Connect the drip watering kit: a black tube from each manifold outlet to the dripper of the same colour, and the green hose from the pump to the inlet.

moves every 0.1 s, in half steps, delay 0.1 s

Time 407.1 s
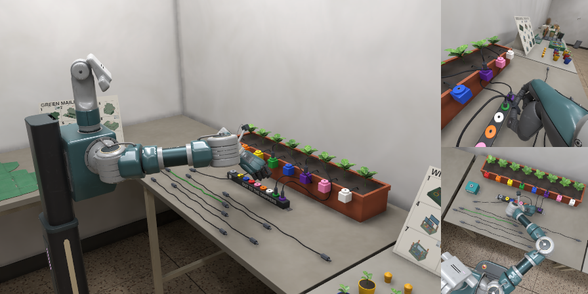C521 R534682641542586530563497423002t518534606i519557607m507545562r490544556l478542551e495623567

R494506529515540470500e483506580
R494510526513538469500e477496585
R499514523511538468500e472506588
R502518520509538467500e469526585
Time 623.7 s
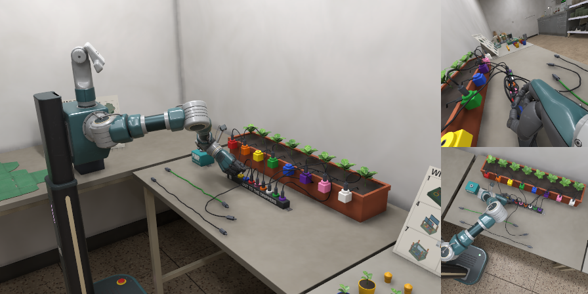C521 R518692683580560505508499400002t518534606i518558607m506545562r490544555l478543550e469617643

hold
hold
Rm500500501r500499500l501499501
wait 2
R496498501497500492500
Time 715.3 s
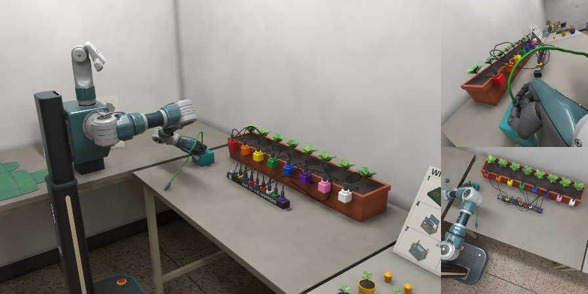C521 R471691753568554549563491423000t519538604i518560609m507545563r489544556l478542551e453627689

hold
hold
hold
hold
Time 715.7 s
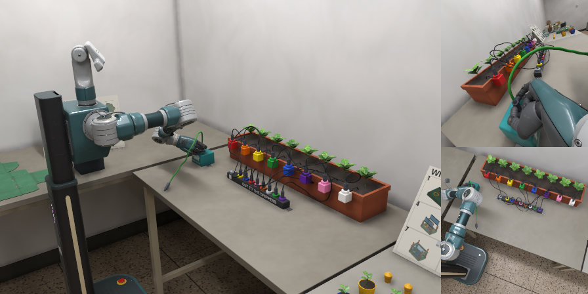C521 R471691753568554549563491423000t519538604i518560609m507545563r489544556l478542551e453627689

Rt503521485
hold
hold
hold
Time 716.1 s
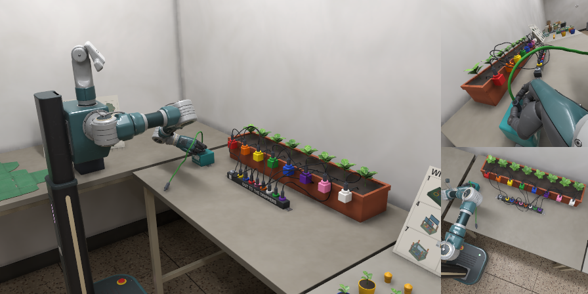C521 R471691753568554549563491423000t519538604i518560609m507545563r489544556l478542551e453627689

hold
hold
hold
hold
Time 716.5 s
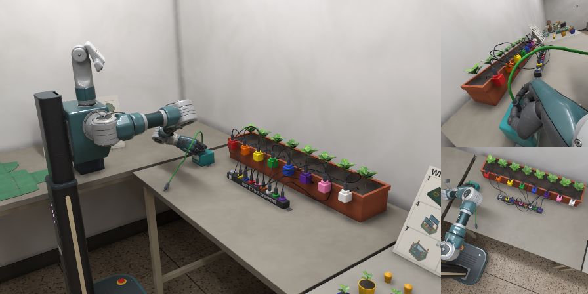C521 R471691753568554549563491423000t519538604i518560609m507545563r489544556l478542551e453627689

hold
hold
hold
hold
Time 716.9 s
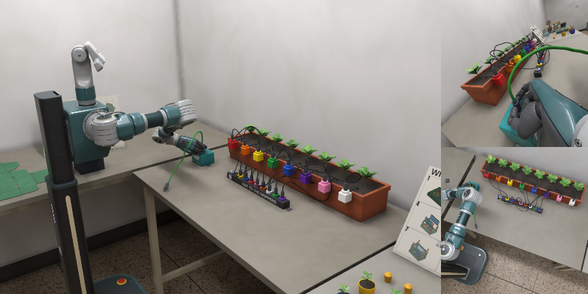C521 R471691753568554549563491423000t519538604i518560609m507545563r489544556l478542551e453627689

hold
hold
hold
hold
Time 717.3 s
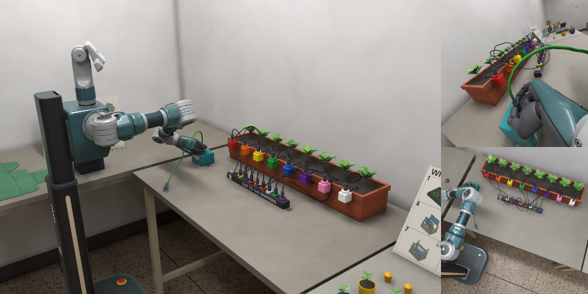C521 R471691753568554549563491423000t519538604i518560609m507545563r489544556l478542551e453627689

hold
hold
hold
Rt503517488i505478485
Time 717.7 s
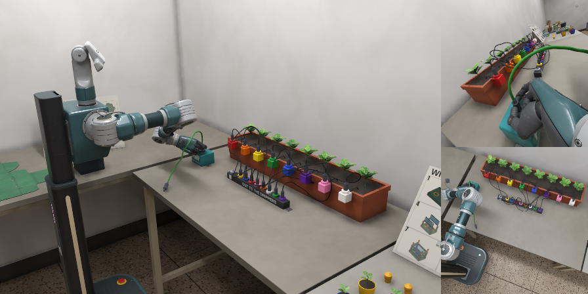C521 R471691753568554549563491423000t519538604i518560609m507545563r489544556l478542551e453627689

R496496498t501507496i502491495
Rt500499500i500500501
Rt500499500i500501500
R497498500t500499500i500502499
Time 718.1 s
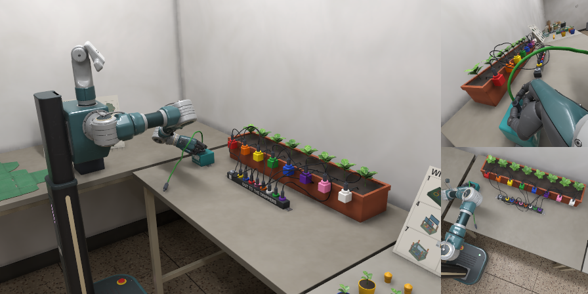C521 R471690753569553549563491423002t518536604i518561610m507545563r489544556l478542551e453627689

R496500498t501498501i500502499
R489488491t500495501i499504498m500500501r500499501l500500501
R478474479t499489501i499508498m500499505r500498503l501498504
R466460463497500502500i499506499m500500506r501496505l501499503
